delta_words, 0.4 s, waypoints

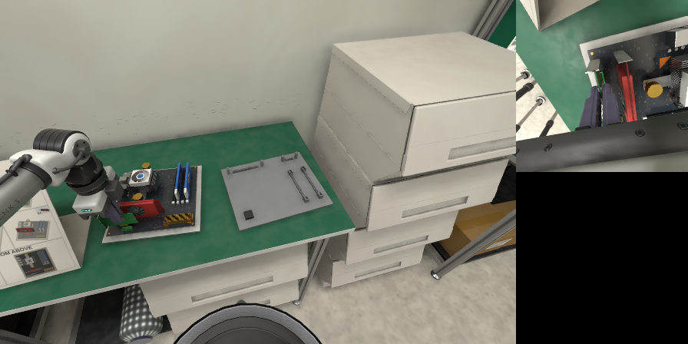R -350 509 333, 0 100 1, -14 -1 99, 4. Base. Camera 595, 0 72 69, 100 0 0

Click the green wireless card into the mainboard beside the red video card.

R right 1 down 5 close 4
